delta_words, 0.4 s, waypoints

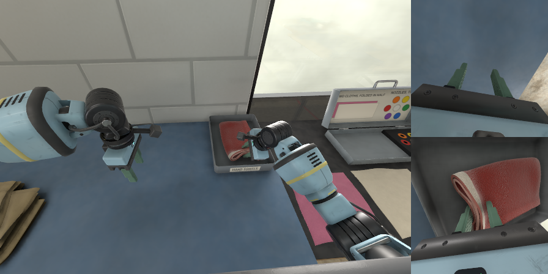R 172 545 459, -24 88 41, -7 -43 90, 30. L -203 409 278, 0 100 0, 1 0 -100, 53. Base. Head -4 45. Camera 1381, 0 71 71, 100 0 0

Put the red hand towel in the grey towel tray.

R right 1 up 1 near 2 tipnear 3 open 10 L right 0 B500500500
